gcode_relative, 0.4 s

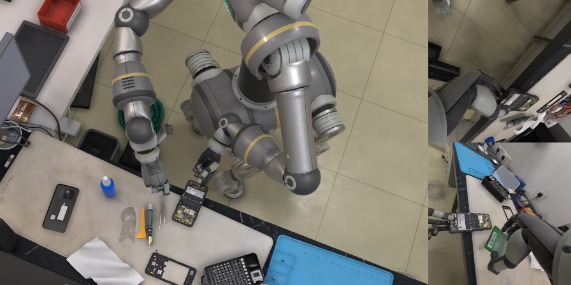R 515 288 99, -4 -1 -100, 3 100 -1, 29, tips 12 11 92, 13 68 92, 5 38 53, -9 36 47, -18 35 43. L 402 308 5, 84 54 3, -3 -1 100, 25, tips 12 -21 104, 20 -58 105, 6 -58 105, -9 -34 55, -18 -33 50. Camera 702 839 1802, -20 -33 -92, -91 40 6

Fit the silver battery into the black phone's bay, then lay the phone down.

T1 G91 G1 X0.0 Y0.0 Z0.0 A0.0 B0.0 C0.0 S13.9
T2 G91 G1 X0.5 Y0.2 Z0.5 A0.2 B-0.1 C-0.5 S10.4
T2 M100 (thumb) 0.1 -5.1 0.0
T2 M100 (index) 0.0 8.1 0.1
T2 M100 (middle) 0.0 6.7 0.1
